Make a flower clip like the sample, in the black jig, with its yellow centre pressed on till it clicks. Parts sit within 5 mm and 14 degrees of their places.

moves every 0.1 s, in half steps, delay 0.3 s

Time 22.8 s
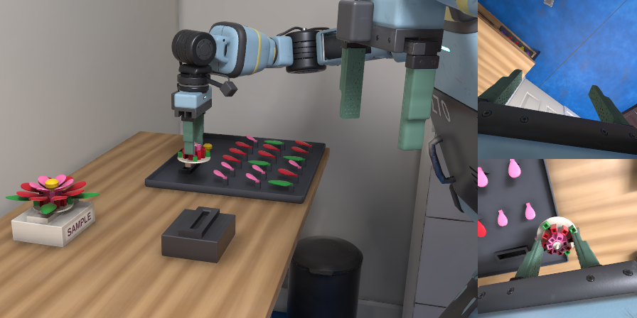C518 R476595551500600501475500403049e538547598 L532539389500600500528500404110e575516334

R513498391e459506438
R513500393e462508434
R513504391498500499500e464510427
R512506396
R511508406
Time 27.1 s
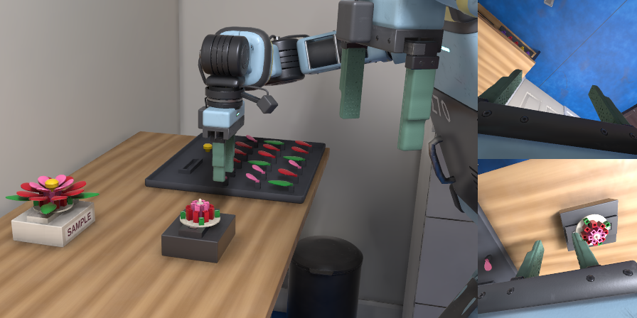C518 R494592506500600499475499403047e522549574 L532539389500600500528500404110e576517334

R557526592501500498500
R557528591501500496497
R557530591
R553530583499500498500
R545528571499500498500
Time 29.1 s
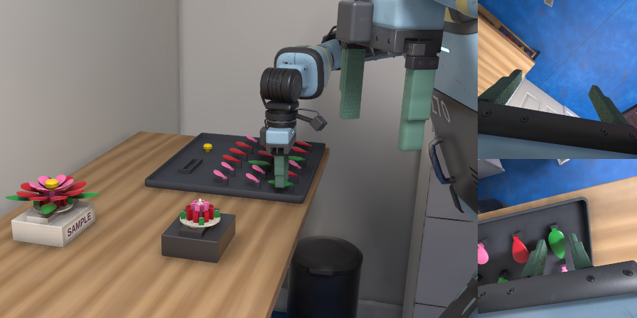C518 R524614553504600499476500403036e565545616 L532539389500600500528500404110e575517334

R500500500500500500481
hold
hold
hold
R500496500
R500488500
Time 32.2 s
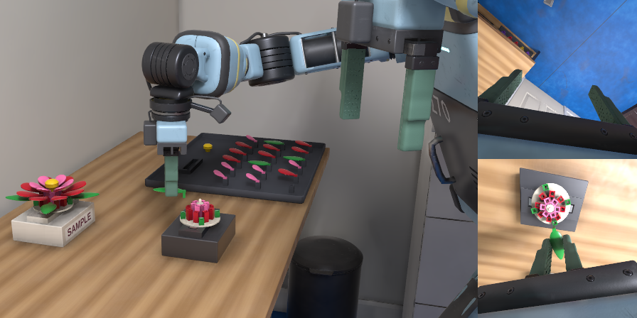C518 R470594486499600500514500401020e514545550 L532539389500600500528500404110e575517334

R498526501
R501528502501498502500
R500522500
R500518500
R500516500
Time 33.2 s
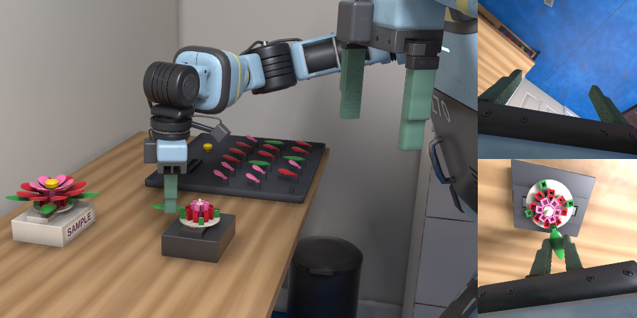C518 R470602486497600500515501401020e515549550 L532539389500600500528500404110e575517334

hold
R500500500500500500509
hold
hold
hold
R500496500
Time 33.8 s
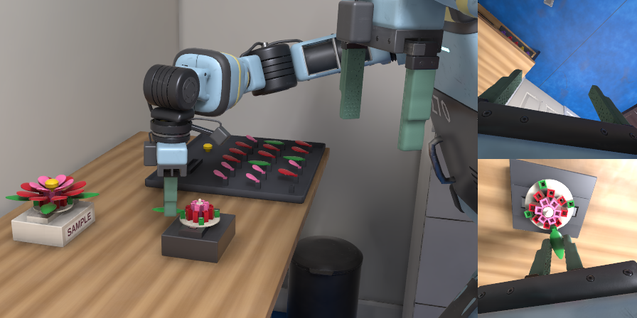C518 R470603486497600500515501401029e515550550 L532539389500600500528500404110e575517334

R500488500
R500474500
R500462500
R506462515
R516472539500502500500
R526480568499506498503
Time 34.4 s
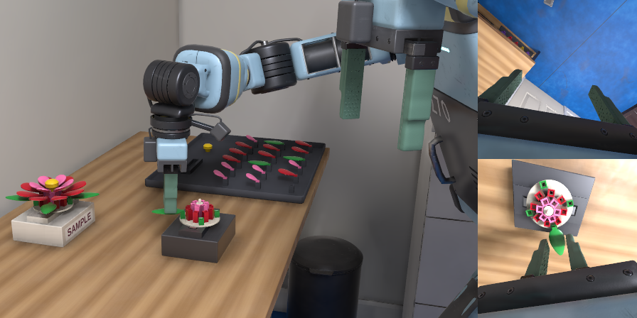C518 R470599486497600500515501401029e515547550 L532539389500600500528500404110e575517334

R537490587499510498500e522500591
R543500600499512498500e533500601
R544506606501512496500
R547508610501512496500
R547512610501512498500
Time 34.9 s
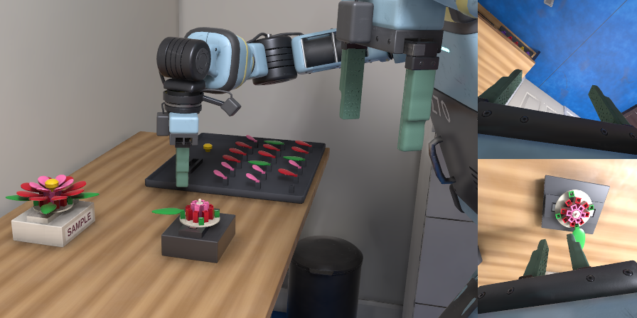C518 R477593502497600500510500400032e520547570 L532539389500600500528500404110e575517334

R547512610499512498500
R547514610499514496500
R545516608501514496503e576486583
R545518608501512496500e580480576
R547518608499512496500e586478568
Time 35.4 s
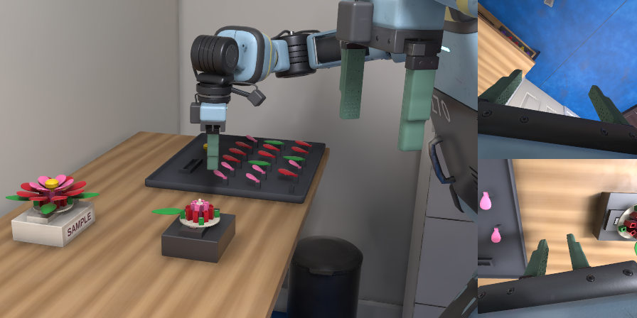C518 R489595529499600500499500400032e533548592 L532539389500600500528500404110e576517334

R547518610499512498500
R547522608501512498500
R544524606501514498500
R540522599499512498500
R537522587499510498500
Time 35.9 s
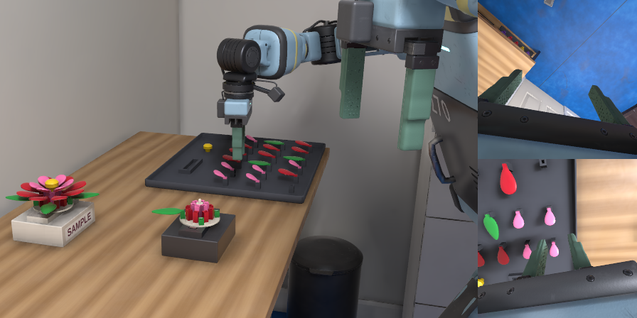C518 R503600562502600499486500401035e562541615 L532539389500600500528500404110e576517334

R528520569499510498500
R520516546
R511510526501504498500
hold
R501500502500500500500
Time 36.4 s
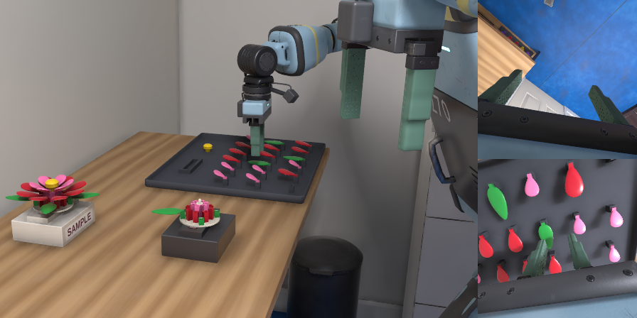C518 R513606586504600499476500403035e578534622 L532539389500600500528500404110e576517334

hold
R500500500
R500510500
R500528500
R500536500500498500500
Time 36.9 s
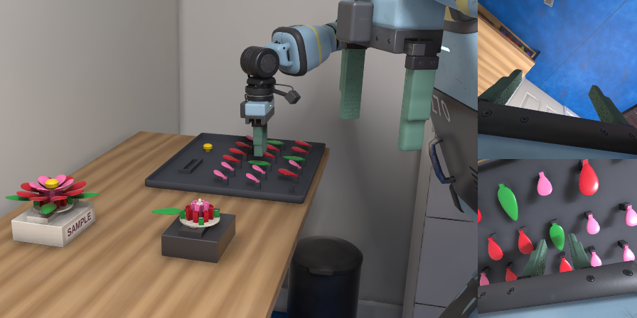C518 R514607588504600499475500403035e579534622 L532539389500600500528500404110e575517334

R500528500
R502516499500500500483
hold
hold
hold
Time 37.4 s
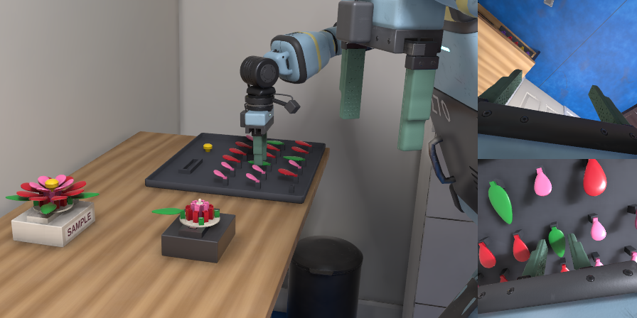C518 R514614588505600499476500403035e578536621 L532539389500600500528500404110e575517334

R500496500
R498490501500500500496
R498478501
R500466500
R496462486500496500500
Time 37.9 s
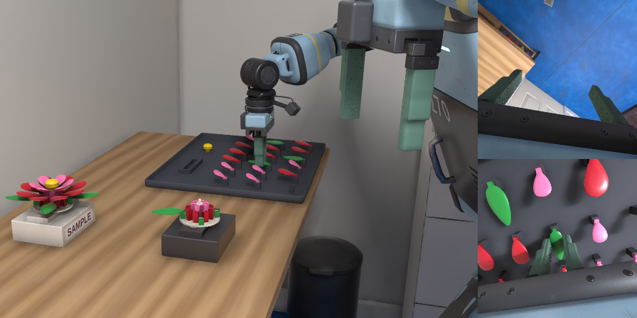C518 R514614588504600499476500403020e578536621 L532539389500600500528500404110e575517334

R490466463500488500500
R484470440500476500500
R479472419500464500500e446520483
R477474405501454502500
R473476397501448502500
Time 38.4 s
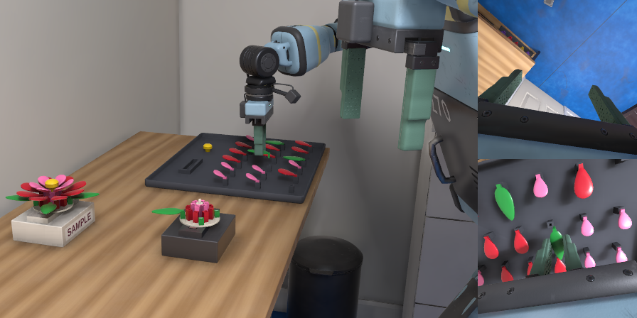C518 R513605584504600499480500402019e577535621 L532539389500600500528500404110e576516334

R472480394501446502500
R472482394501446502500
R473484391499446502500e415520444
R472484392498446501500e415514437
R472484392499444502500e419512428
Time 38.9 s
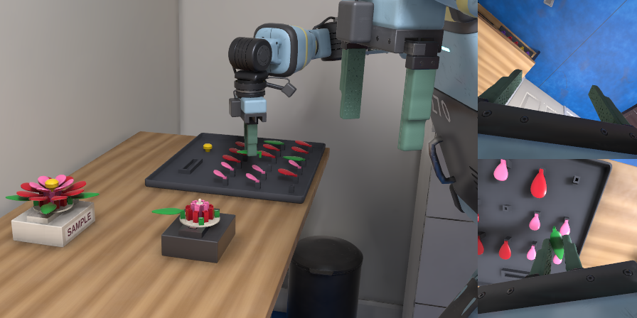C518 R505598555503600501528500404019e553544610 L532539389500600500528500404110e575517334

R472488392499444502500e424510423
R472490392499446502500
R473492391498446501500
R473490391498446501500
R473492391499446502500
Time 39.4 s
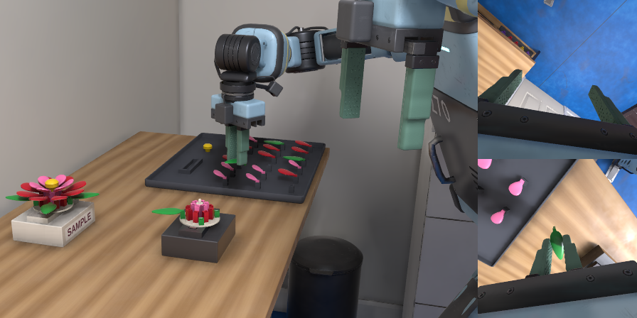C518 R498594528501600501569500428019e535547595 L532539389500600500528500404110e575517334

R473494391497446503500
R472496392496444501500
R474500399498448501500e469486407
R479506411498454501500e478486417
R482506430498464501500
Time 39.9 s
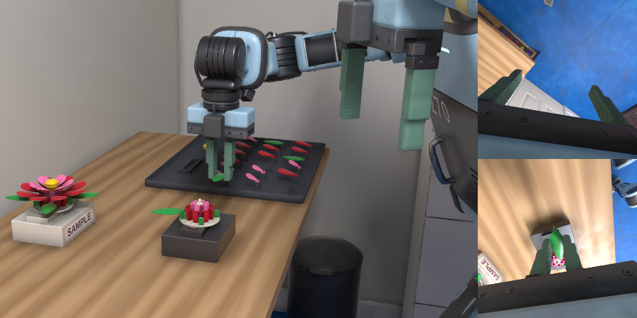C518 R491592498500600500596500473019e519547569 L532539389500600500528500404110e575517334

R488508454498476501500
R493506473499486502500
hold
R499502498500498500500
hold
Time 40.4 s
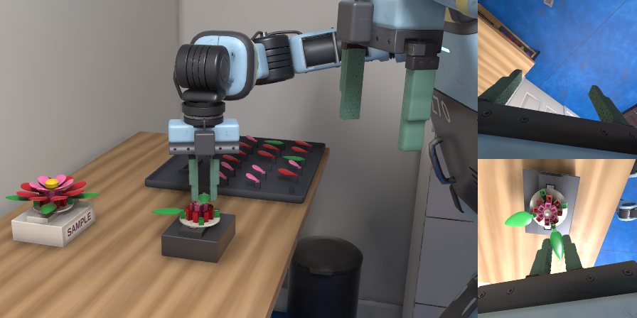C518 R485593476501600499599500513019e514545547 L532539389500600500528500404110e575517334

R500500500
R500506500499498498500
R500520500498494494500
R500528500500494494500
R500528500
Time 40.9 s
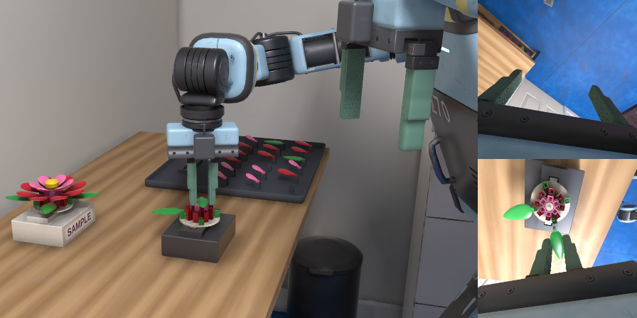C518 R485594475500600499599500514019e514545547 L532539389500600500528500404110e575517334

R500522500
R500516500
R498512501
R500514500
R500512500
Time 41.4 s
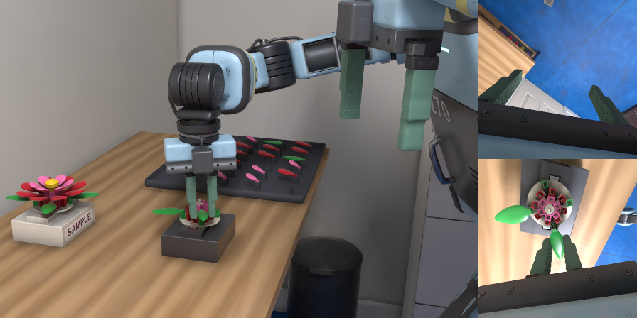C518 R485600475504600499598496518019e514548546 L532539389500600500528500404110e575517334

hold
hold
R500500500500500500510
hold
hold
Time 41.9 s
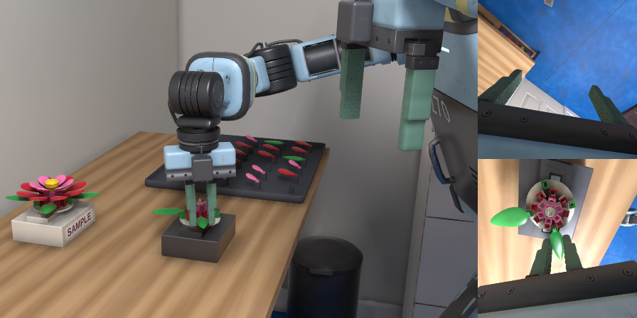C518 R485603475504600499598497518019e515549546 L532539389500600500528500404110e575517334

hold
R500498500
R500490500
R500482500
R500470500
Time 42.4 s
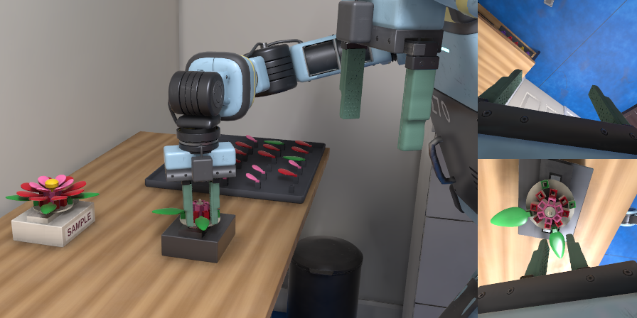C518 R485603475504600499598497518029e515549546 L532539389500600500528500404110e575517334

R503460505
R511464526500506500500
R520476553500516500500
R531488577500528500500e513498581
R538494591502538499500
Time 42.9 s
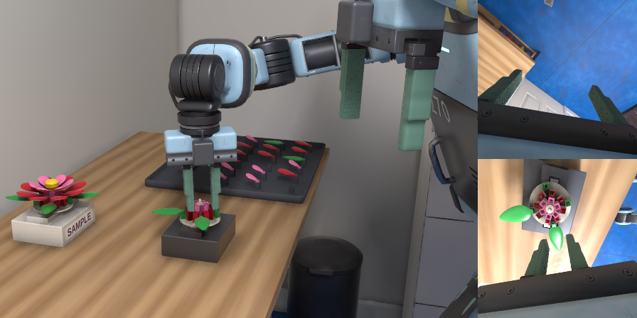C518 R486595477503600499599497516029e514546549 L532539389500600500528500404110e575517334

R541500601502544499500
R543504607502550499503
R545506608502552499500
R545508608502552499500
R543510607502550499500
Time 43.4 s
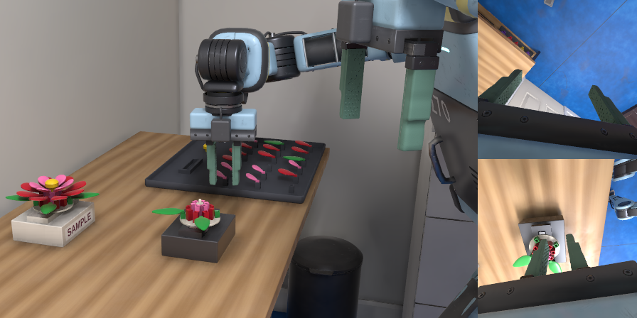C518 R496593502502600498598497479032e522547575 L532539389500600500528500404110e575517334

R543510607504550499500e572488593
R544510606503552497500
R544512606501552498500
R544514606502550499500
R545514608502550499503
